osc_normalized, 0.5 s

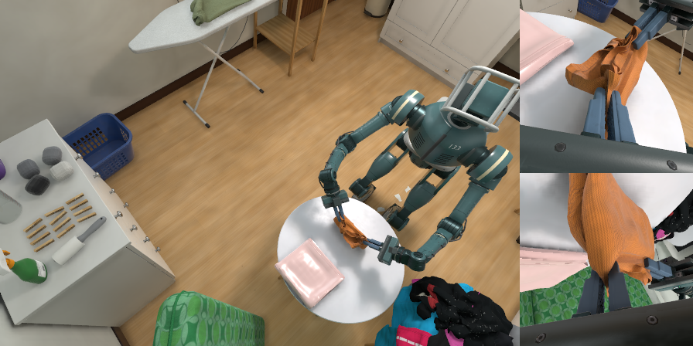R 609 -77 838, 25 77 -59, -85 47 25, 7. L 609 69 838, 18 -86 -47, -96 -26 12, 5. Base. Camera 1215 -14 2134, -34 -33 -88, -73 68 2

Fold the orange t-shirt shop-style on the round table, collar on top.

[-0.297, -0.016, 0.095, 0.045, -0.399, 0.320, 0.92, -0.295, 0.022, 0.065, -0.027, -0.409, -0.250, 0.95, 0.000, 0.000, 0.000]
